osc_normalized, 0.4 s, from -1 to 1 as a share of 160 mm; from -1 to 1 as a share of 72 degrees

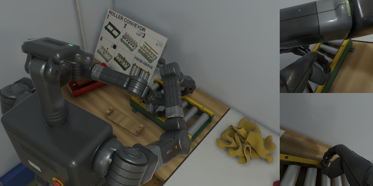R 620 -143 81, 0 0 -100, 87 -50 0, 23, tips 13 27 124, 25 66 126, 6 64 126, -10 43 56, -22 42 51. L 442 -113 81, 0 0 -100, -78 63 0, 20, tips 16 -31 123, 24 -64 125, 7 -67 125, -10 -42 57, -22 -42 51. Base. Camera -247 -435 1026, 58 36 -73, 54 -84 1

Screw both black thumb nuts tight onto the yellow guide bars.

[0.001, 0.001, -0.001, 0.001, -0.005, 0.487, 0.37, 0.000, -0.027, 0.002, 0.001, 0.027, 0.001, -0.001, 0.031, 0.002, 0.000, 0.000, 0.000, 0.000, 0.000, 0.000, 0.005, 0.005, 0.005, 0.004, 0.001, -0.490, 0.91, 0.000, 0.000, 0.000, 0.000, 0.000, 0.000, 0.000, 0.000, 0.000, 0.000, 0.000, 0.000, 0.000, 0.000, 0.000, 0.000, 0.000, 0.000]
